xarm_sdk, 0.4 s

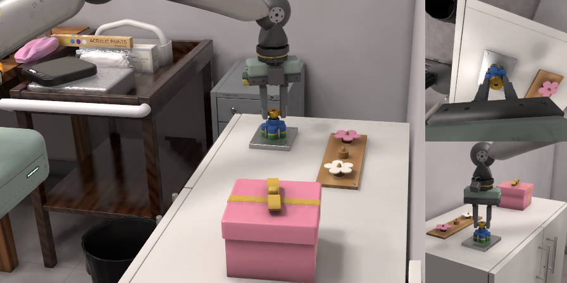R 511 501 67, 0 0 -100, 93 37 0, 29. Camera 778 -790 578, -28 87 -40, 96 28 -5
arm.set_servo_cartesian([511.0, 500.9, 66.8, 179.9, 0.2, 111.7])
arm.set_gripper_position(225)

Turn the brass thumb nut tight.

arm.set_servo_cartesian([511.1, 500.9, 66.8, 179.9, 0.2, 59.9])
arm.set_gripper_position(0)
